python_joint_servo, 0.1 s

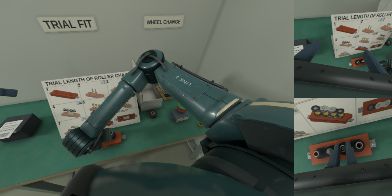R joints 95 -2 -115 106 -119 83 129, 403 36 62, 51 -13 -85, -24 -97 0, 15. L joints 110 69 -88 110 -80 61 6, 512 244 333, 56 -43 -71, -61 -80 1, 110. Torso joints 393. Base. Head -29 42. Camera 103 -40 508, 65 -35 -67, -48 -88 0
right.servo_j([1.666, -0.036, -2.009, 1.854, -2.071, 1.456, 2.257])
right.gripper.move(0.015)
left.servo_j([1.914, 1.211, -1.544, 1.913, -1.398, 1.073, 0.097])
left.gripper.move(0.110)
torso.move(0.393)
base.move(0.000, 0.000, 0.000)
head.move(-0.498, 0.735)

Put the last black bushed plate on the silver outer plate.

right.servo_j([1.642, -0.045, -2.030, 1.837, -2.093, 1.445, 2.265])
right.gripper.move(0.000)
head.move(-0.497, 0.735)
